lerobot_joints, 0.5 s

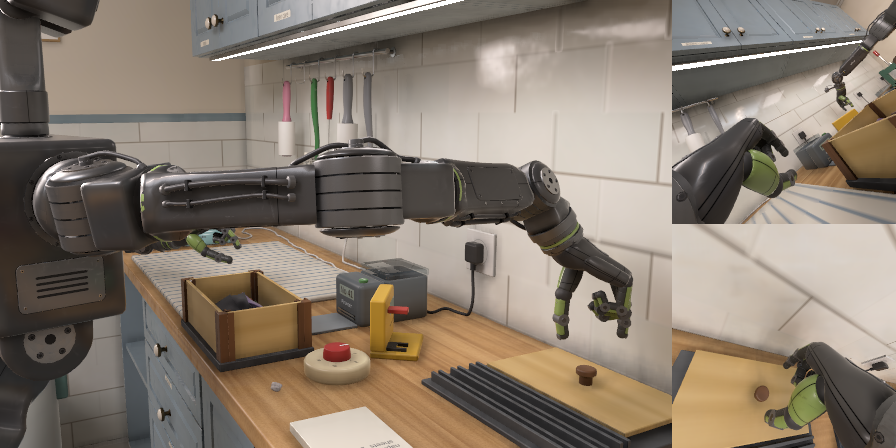R joints 100 58 -107 64 -109 59 -131, 607 -529 104, -1 0 -100, 80 -59 -1, 45, tips 15 6 125, 16 89 126, 6 44 83, -10 41 65, -21 39 60. L joints 93 77 -126 109 45 40 28, 456 208 115, 48 -69 -55, -30 45 -84, 11, tips 15 -28 124, 16 -65 125, 6 -43 74, -10 -40 66, -21 -39 59. Torso joints 438. Base. Camera -213 -994 406, 61 77 -17, 78 -62 -1
{"right_j1.pos": 100.1, "right_j2.pos": 58.4, "right_j3.pos": -106.6, "right_j4.pos": 63.7, "right_j5.pos": -109.0, "right_j6.pos": 58.8, "right_j7.pos": -130.8, "right_grip.pos": 47, "right_thumb_x.pos": 14.6, "right_thumb_y.pos": 6.1, "right_thumb_z.pos": 124.9, "right_index_x.pos": 16.1, "right_index_y.pos": 89.5, "right_index_z.pos": 126.1, "right_middle_x.pos": 5.8, "right_middle_y.pos": 43.5, "right_middle_z.pos": 82.9, "right_ring_x.pos": -9.9, "right_ring_y.pos": 40.7, "right_ring_z.pos": 65.4, "right_little_x.pos": -21.4, "right_little_y.pos": 39.3, "right_little_z.pos": 59.8, "left_j1.pos": 93.0, "left_j2.pos": 77.3, "left_j3.pos": -125.6, "left_j4.pos": 109.3, "left_j5.pos": 45.4, "left_j6.pos": 40.2, "left_j7.pos": 27.7, "left_grip.pos": 12, "left_thumb_x.pos": 14.8, "left_thumb_y.pos": -28.2, "left_thumb_z.pos": 124.2, "left_index_x.pos": 15.5, "left_index_y.pos": -65.3, "left_index_z.pos": 125.4, "left_middle_x.pos": 6.2, "left_middle_y.pos": -43.2, "left_middle_z.pos": 74.0, "left_ring_x.pos": -9.8, "left_ring_y.pos": -40.4, "left_ring_z.pos": 65.9, "left_little_x.pos": -21.4, "left_little_y.pos": -39.1, "left_little_z.pos": 59.3, "t1.pos": 438.2, "forward.pos": 0.0, "left.pos": 0.0, "turn_left.pos": 0.0}

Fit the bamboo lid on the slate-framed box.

{"right_j1.pos": 100.1, "right_j2.pos": 58.4, "right_j3.pos": -106.6, "right_j4.pos": 63.7, "right_j5.pos": -109.0, "right_j6.pos": 58.9, "right_j7.pos": -130.8, "right_grip.pos": 100, "right_thumb_x.pos": 15.2, "right_thumb_y.pos": -11.0, "right_thumb_z.pos": 123.4, "right_index_x.pos": 23.5, "right_index_y.pos": 106.0, "right_index_z.pos": 124.1, "right_middle_x.pos": 6.8, "right_middle_y.pos": 106.1, "right_middle_z.pos": 125.0, "right_ring_x.pos": -9.9, "right_ring_y.pos": 40.8, "right_ring_z.pos": 65.5, "right_little_x.pos": -21.2, "right_little_y.pos": 39.3, "right_little_z.pos": 59.8, "left_j1.pos": 93.0, "left_j2.pos": 77.3, "left_j3.pos": -125.6, "left_j4.pos": 109.3, "left_j5.pos": 45.4, "left_j6.pos": 40.2, "left_j7.pos": 27.7, "left_grip.pos": 11, "left_thumb_x.pos": 14.9, "left_thumb_y.pos": -28.1, "left_thumb_z.pos": 124.1, "left_index_x.pos": 15.4, "left_index_y.pos": -65.4, "left_index_z.pos": 125.3, "left_middle_x.pos": 6.0, "left_middle_y.pos": -43.3, "left_middle_z.pos": 73.4, "left_ring_x.pos": -9.8, "left_ring_y.pos": -40.4, "left_ring_z.pos": 66.0, "left_little_x.pos": -21.0, "left_little_y.pos": -39.3, "left_little_z.pos": 59.1, "t1.pos": 438.2, "forward.pos": 0.0, "left.pos": 0.1, "turn_left.pos": 0.0}
